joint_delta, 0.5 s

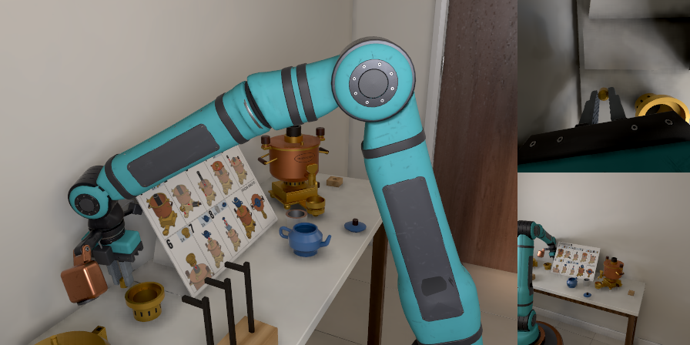R joints -30 12 105 -11 63 -81, 669 308 37, 8 -15 -99, -90 -44 -1, 18. Camera -110 721 564, 63 -70 -33, -76 -65 -4

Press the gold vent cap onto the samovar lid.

R457449488520602710492
